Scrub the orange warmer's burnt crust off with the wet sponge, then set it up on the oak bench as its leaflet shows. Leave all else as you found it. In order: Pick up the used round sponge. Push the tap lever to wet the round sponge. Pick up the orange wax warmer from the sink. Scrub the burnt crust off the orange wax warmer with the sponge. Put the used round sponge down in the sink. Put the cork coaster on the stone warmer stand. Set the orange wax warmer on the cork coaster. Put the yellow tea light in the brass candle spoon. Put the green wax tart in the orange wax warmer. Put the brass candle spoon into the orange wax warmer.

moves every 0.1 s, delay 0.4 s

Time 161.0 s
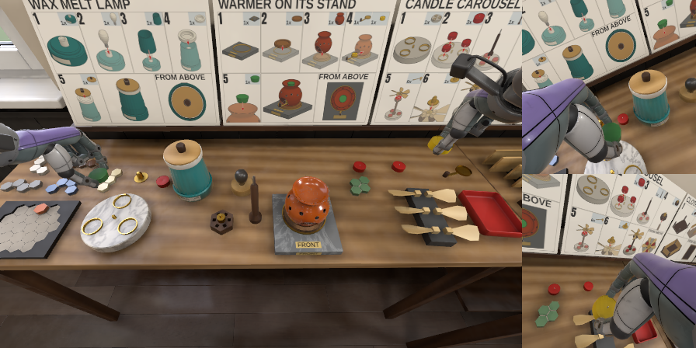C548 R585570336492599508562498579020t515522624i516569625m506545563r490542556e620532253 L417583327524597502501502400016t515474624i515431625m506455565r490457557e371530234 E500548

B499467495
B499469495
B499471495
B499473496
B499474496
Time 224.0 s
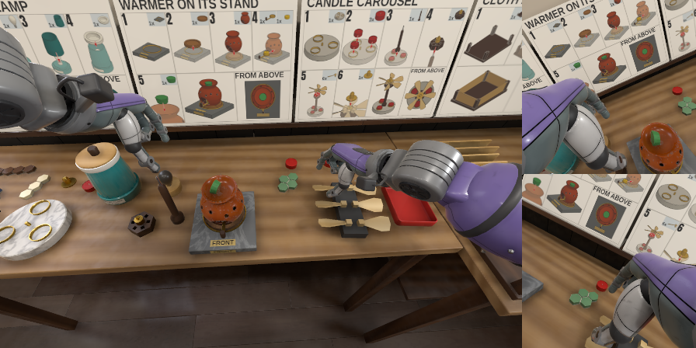C548 R535600339472595514481480596039t515509624i514584626m507543574r490540566e611562258 L453567326525597503506502400039t515490624i515416626m506456574r490460566e378524260 E500548

hold
hold
hold
hold
hold
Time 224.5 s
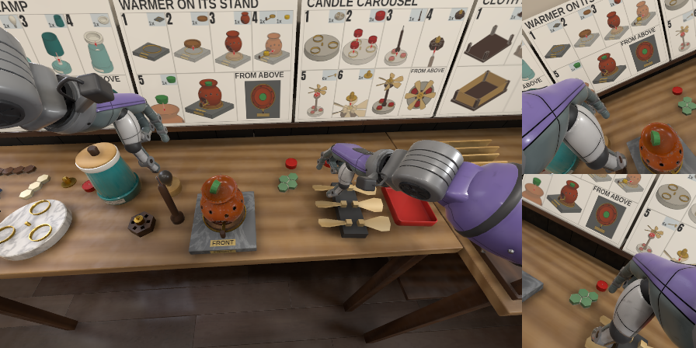C548 R535600339472595514481480596039t515509624i514584626m507543574r490540566e611562258 L453567326525597503506502400039t515490624i515416626m506456574r490460566e378524260 E500548

hold
hold
hold
hold
hold
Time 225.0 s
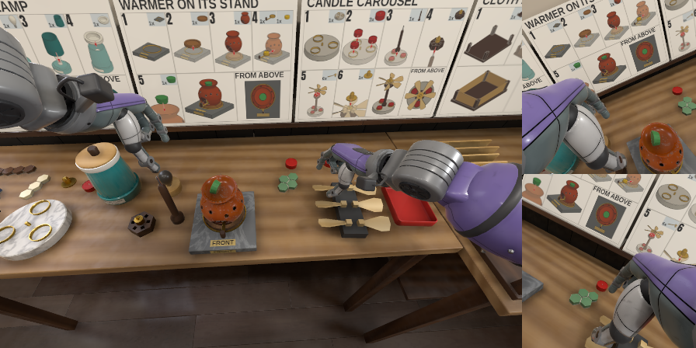C548 R535600339472595514481480596039t515509624i514584626m507543574r490540566e611562258 L453567326525597503506502400039t515490624i515416626m506456574r490460566e378524260 E500548

hold
hold
hold
hold
hold
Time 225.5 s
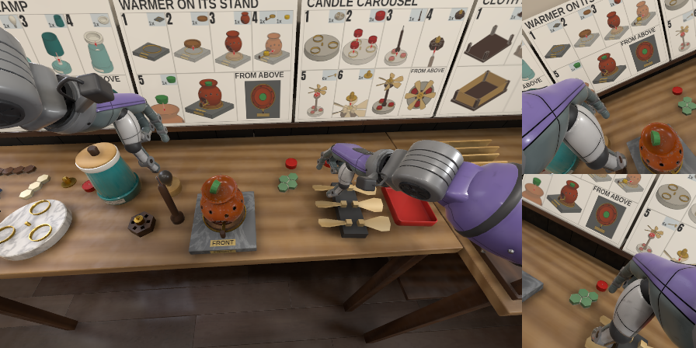C548 R535600339472595514481480596039t515509624i514584626m507543574r490540566e611562258 L453567326525597503506502400039t515490624i515416626m506456574r490460566e378524260 E500548

hold
hold
hold
hold
hold
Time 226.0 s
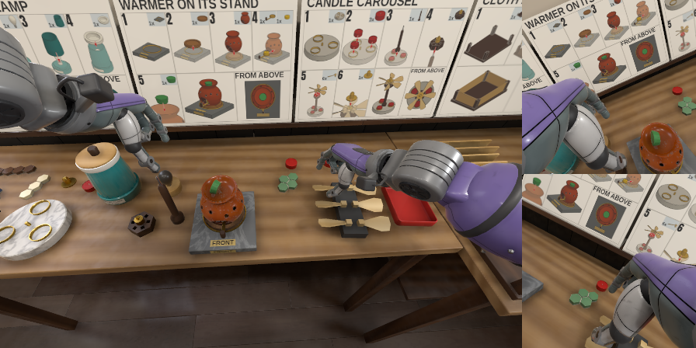C548 R535600339472595514481480596039t515509624i514584626m507543574r490540566e611562258 L453567326525597503506502400039t515490624i515416626m506456574r490460566e378524260 E500548

hold
hold
hold
hold
hold
